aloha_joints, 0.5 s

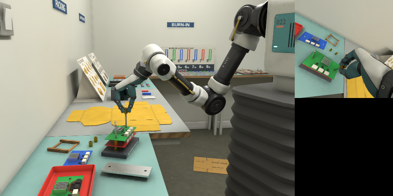R joints 10 20 120 -4 -100 40, 431 -366 937, -1 0 -100, 77 -63 0, 5, tips 15 34 125, 24 54 125, 6 54 126, -10 42 57, -22 41 52. Torso joints 364. Base. Camera 757 500 1190, -42 -88 -22, -90 43 0
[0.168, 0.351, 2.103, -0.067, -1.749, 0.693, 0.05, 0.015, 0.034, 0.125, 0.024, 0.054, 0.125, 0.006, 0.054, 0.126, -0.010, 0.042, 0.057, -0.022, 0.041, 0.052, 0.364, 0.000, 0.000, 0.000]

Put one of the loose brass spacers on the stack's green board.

[0.127, 0.334, 2.067, -0.088, -1.675, 0.702, 0.00, 0.015, 0.042, 0.122, 0.023, 0.050, 0.125, 0.006, 0.050, 0.124, -0.010, 0.041, 0.058, -0.021, 0.040, 0.053, 0.364, 0.000, 0.000, 0.000]
